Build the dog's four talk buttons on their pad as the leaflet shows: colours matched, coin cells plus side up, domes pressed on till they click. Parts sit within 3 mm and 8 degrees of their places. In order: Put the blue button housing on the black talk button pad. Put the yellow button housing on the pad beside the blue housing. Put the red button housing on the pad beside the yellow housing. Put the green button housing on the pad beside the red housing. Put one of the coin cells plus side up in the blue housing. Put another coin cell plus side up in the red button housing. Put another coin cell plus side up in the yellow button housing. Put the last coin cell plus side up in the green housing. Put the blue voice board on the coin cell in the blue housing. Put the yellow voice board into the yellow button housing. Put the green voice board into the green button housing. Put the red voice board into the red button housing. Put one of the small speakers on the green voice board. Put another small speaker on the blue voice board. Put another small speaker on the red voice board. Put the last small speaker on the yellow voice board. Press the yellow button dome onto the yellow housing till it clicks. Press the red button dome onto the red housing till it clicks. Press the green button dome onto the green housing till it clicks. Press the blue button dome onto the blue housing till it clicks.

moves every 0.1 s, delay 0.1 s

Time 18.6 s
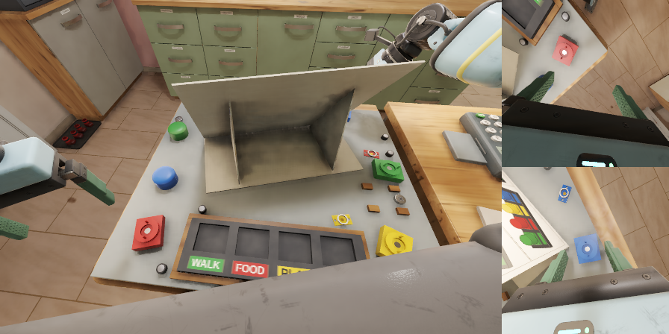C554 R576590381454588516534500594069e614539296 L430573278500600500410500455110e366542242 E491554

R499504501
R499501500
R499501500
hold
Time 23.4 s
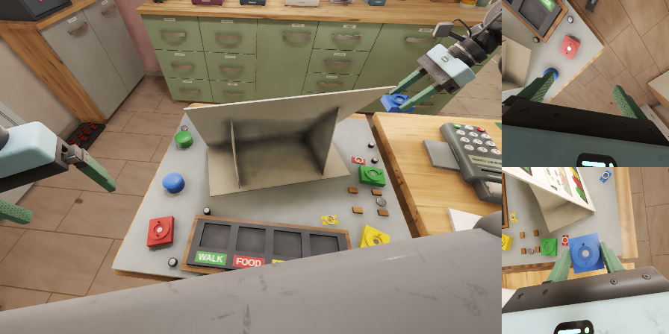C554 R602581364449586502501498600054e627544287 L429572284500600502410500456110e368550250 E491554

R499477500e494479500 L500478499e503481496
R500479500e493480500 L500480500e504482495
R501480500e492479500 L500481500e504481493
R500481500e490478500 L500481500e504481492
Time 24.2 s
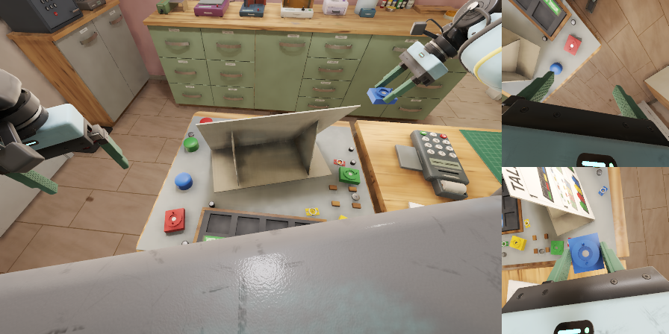C554 R599586381449586502501499600054e615547304 L426578301500600501410500456110e369556260 E491554

R500507500 L500503500
L500502500
hold
hold
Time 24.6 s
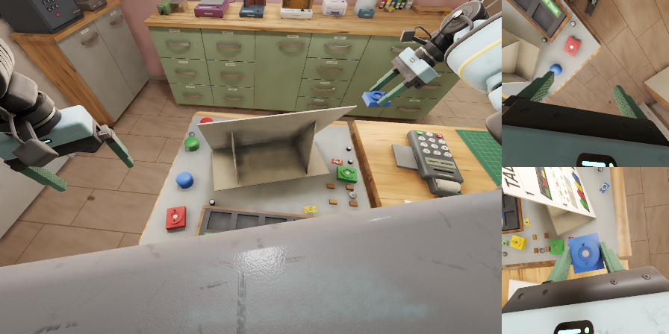C554 R599589381450587501501500600054e613548305 L426579301500600500410500456110e369557260 E491554

B499500499
B496501491
B490502475
B483503458
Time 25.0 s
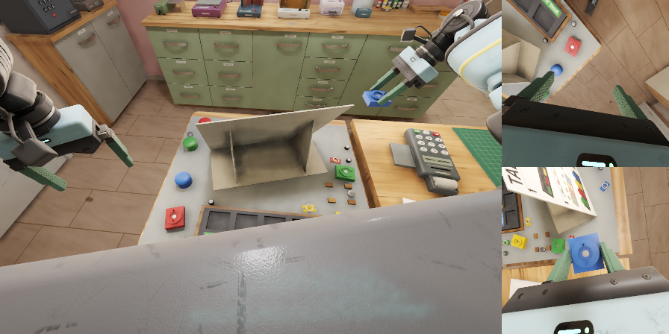C554 R599589381450587500501500600054e614548304 L426579301500600500410500456110e370557259 E491554

B478504446
B475505441
B476505443
B481505453
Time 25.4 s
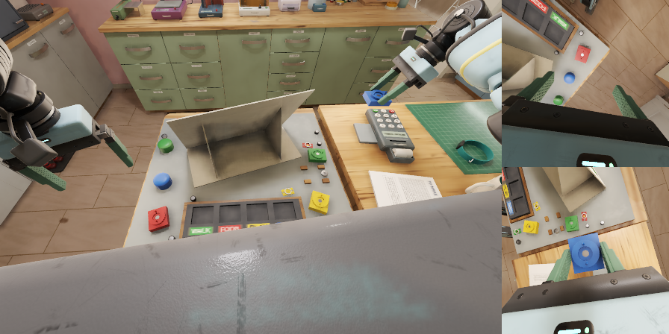C554 R599588381450587501502500600054e613548305 L426579301500600500410500456110e369557261 E491554

B487503468
B494501486
hold
hold
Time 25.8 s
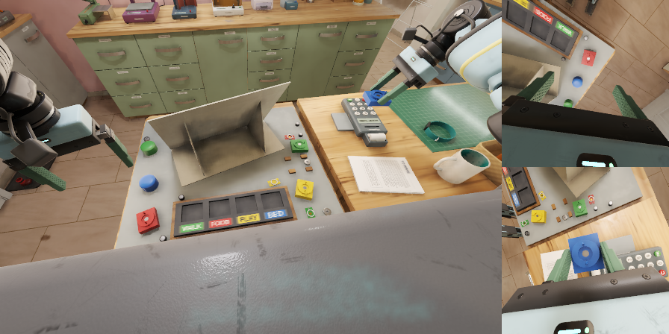C554 R599588381450587501501500600054e613548305 L426579301500600500410500456110e369557260 E491554

hold
hold
hold
R500499500
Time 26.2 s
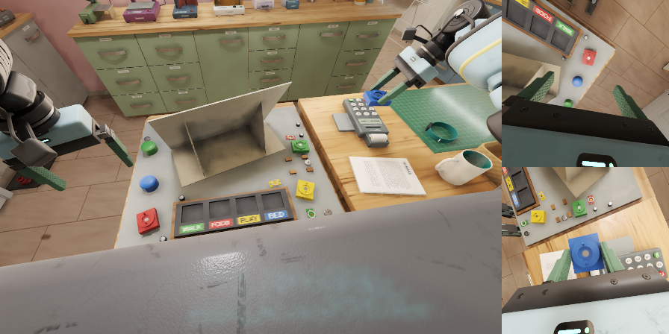C554 R599588381450587501501500600054e614548305 L426579301500600500410500456110e369557260 E491554

hold
hold
hold
R495502496 L500506499500500500495
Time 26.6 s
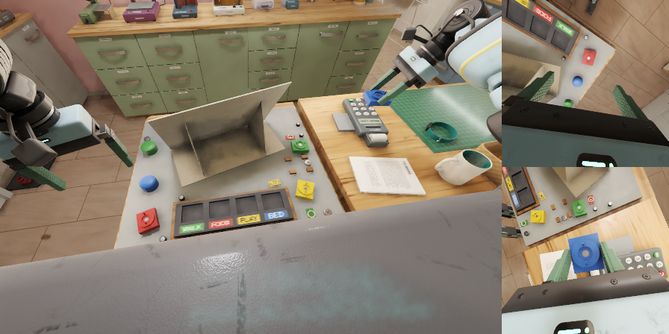C554 R599588381450587501501500600054e614548305 L426579301500600500410500456110e369557260 E491554

R489505491500499500500 L499514499500500500482e496499493
R482510485 L498524499e492496488
R475512479500499501500 L498533499500500500482e492497486
R468516473500498501500 L497542498e494506485
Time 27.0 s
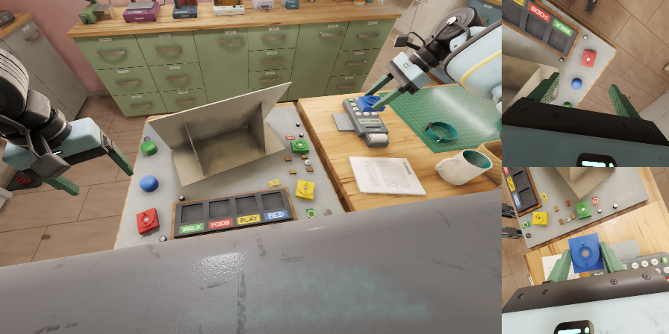C554 R592593375450587500500500600054e621552298 L426589301500600500410500455078e367556256 E491554

R465517471500497501500 L496547498501500500491e495513485
R463519469 L496550498e497517487
R463518469500498500500 L496549499500501500500e499517488
R464516470500497500500 L497547499
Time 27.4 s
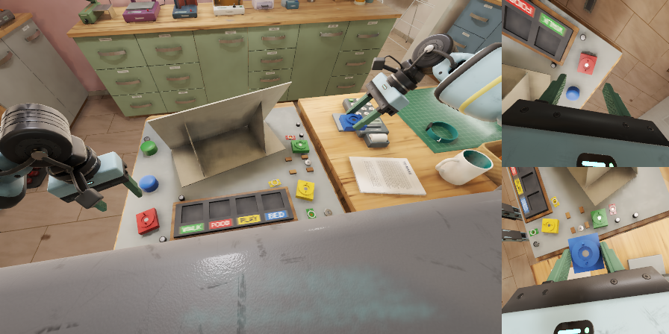C554 R576600362451587499497499600054e629555290 L424611300500600500410500456069e366563250 E491554

R463518470 L497546498
R463520470499498501500 L497540498
R464518471500497501500 L497531499
R464518470 L498522499
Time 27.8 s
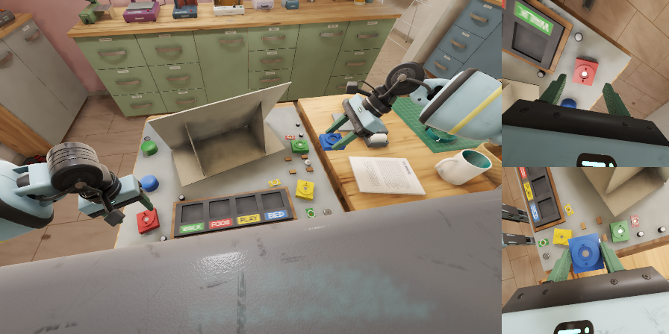C554 R559609349450587497493500600054e630559287 L423629299500600500410500456069e366569247 E491554

R464518470500498500500 L500514500
R464517471500497500500 L500506500
R464518470
R464518470500498501500
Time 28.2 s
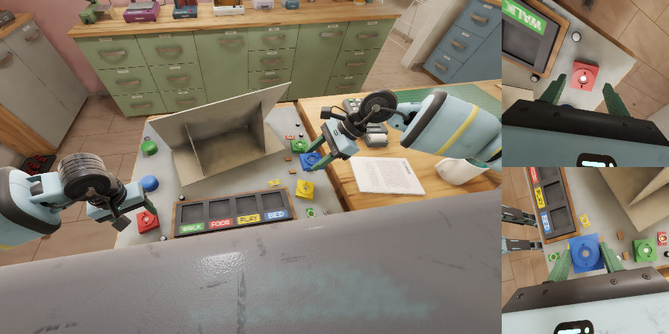C554 R543617336451587495490500599054e628563288 L422632299500600500410500456069e366570246 E491554

R464518470500497501500e490510509
R464518471500497500500
R464517472500498500500 L500500500
R467517474500498500500
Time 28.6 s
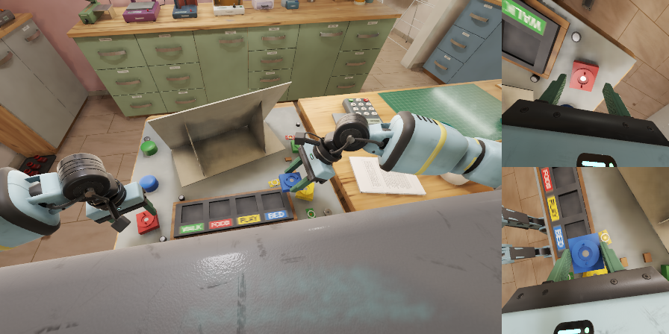C554 R527625323451587493486500599054e623568292 L422632298500600500410500456069e366570246 E491554

R473518476
R481516483500499500500
R488514490
R494509496
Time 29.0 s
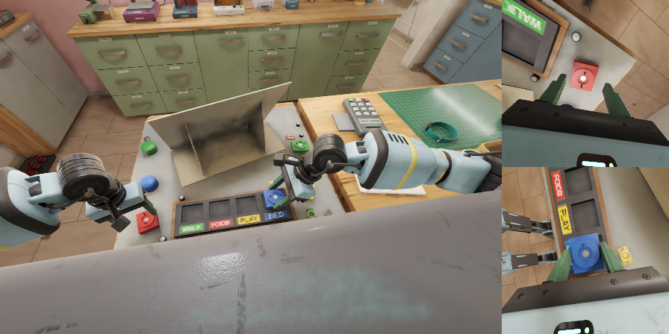C554 R518632315451587492484500599054e617574294 L422632299500600500410500456069e366570246 E491554

R499505499
hold
hold
hold
